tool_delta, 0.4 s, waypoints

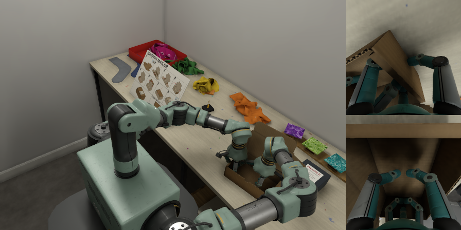R 406 956 725, -3 99 10, -97 0 -26, 79, tips 0 -15 146, 14 8 147, -97 56 127. L 323 970 807, 8 100 2, -72 4 70, 5, tips 0 17 132, 5 -4 130, -6 -4 130. Base. Camera 984, 2 63 77, 100 -3 0

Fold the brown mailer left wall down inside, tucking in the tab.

R493504511500500500499t500500501i500500500m498502497 L501501505500500500498t500483488i482512483m518511483 B500500500
